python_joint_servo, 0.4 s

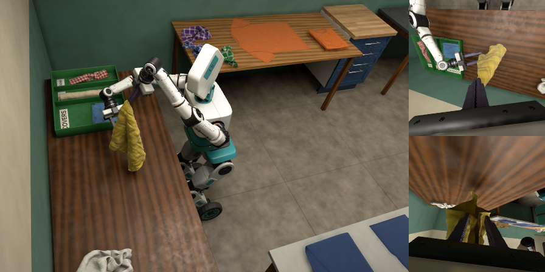R joints 87 27 -77 64 138 -76 -69, 533 15 194, -20 84 -50, -97 -23 0, 45. L joints 139 8 -79 36 109 -113 55, 491 83 516, 34 -25 -91, -19 93 -32, 1. Torso joints 261. Base. Camera 690 1252 1606, -32 -59 -74, -93 34 12
right.servo_j([1.520, 0.465, -1.338, 1.118, 2.408, -1.319, -1.212])
right.gripper.move(0.045)
left.servo_j([2.432, 0.143, -1.372, 0.629, 1.902, -1.980, 0.969])
left.gripper.move(0.001)
torso.move(0.261)
base.move(0.000, 0.000, 0.000)

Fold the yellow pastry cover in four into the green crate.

right.servo_j([1.516, 0.458, -1.338, 1.121, 2.403, -1.310, -1.210])
right.gripper.move(0.024)
left.servo_j([2.432, 0.143, -1.372, 0.630, 1.902, -1.980, 0.967])
left.gripper.move(0.000)
